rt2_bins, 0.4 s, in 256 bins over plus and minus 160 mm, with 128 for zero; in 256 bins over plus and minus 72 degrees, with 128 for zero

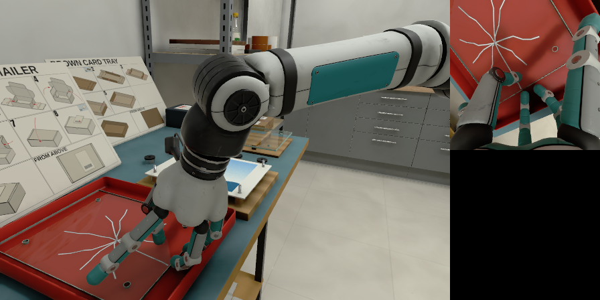R 603 549 30, 34 3 -94, -93 -10 -34, 31, tips 0 -22 146, 110 -35 132, 15 20 146, -14 18 147, -113 -37 129. Base. Camera 360 818 315, 47 -81 -34, -86 -51 3

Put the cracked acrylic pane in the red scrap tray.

0 128 128 153 128 128 128 205 128 128 128 128 128 128 126 124 127 128 128 128 128 128 128 128 128 128
